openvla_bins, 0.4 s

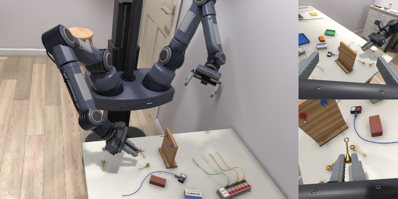R -56 204 1040, 68 60 42, -21 71 -67, 11. L 217 -48 1146, -48 65 -59, -87 -43 24, 110. Camera 1608, 15 -81 -57

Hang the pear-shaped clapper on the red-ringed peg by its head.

146 123 133 119 130 71 0 128 128 128 128 128 128 255
